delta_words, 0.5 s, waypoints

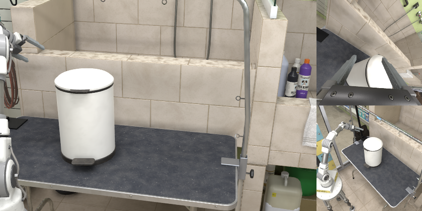R -512 438 1588, 39 55 74, 81 -59 1, 80. Camera 906, 1 39 92, 100 -2 0

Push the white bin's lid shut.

done
